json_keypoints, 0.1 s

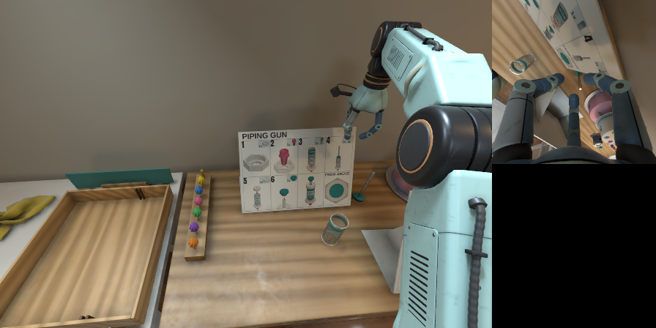R 554 -187 1094, 2 0 -100, 46 -89 1, 36, tips 0 -26 147, 22 13 147, -22 13 146. Base. Head -6 42. Camera 61 201 1445, 73 -7 -67, -10 -100 0
{"arm": {"points": [552.3, -186.9, 1214.4, 541.3, -162.6, 1094.2, 567.1, -211.9, 1094.7], "thumb": [0.0, -25.9, 146.5], "index": [22.3, 12.9, 146.7], "middle": [-22.4, 12.9, 146.3]}, "base": [0.0, 0.0, 0.000], "head": [-0.099, 0.740]}

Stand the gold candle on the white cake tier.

{"arm": {"points": [554.5, -134.9, 1214.4, 545.7, -112.6, 1093.7, 571.2, -160.4, 1095.2], "thumb": [0.0, -24.9, 146.5], "index": [21.4, 12.1, 146.7], "middle": [-21.4, 12.9, 146.3]}, "base": [-0.1, 0.0, 0.000]}
